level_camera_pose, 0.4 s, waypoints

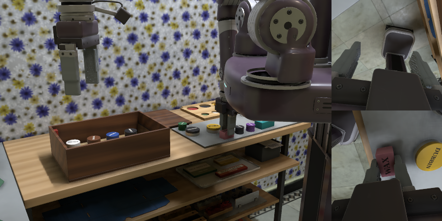R 228 447 1195, 0 100 -1, -55 1 83, 29. L -169 145 669, 0 100 0, 14 0 99, 94. Camera 484, 0 29 96, 100 1 0
R557612549500600499445501583029 L458536417500600500514500599094

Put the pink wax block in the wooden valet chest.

R557608549500600499446500584015
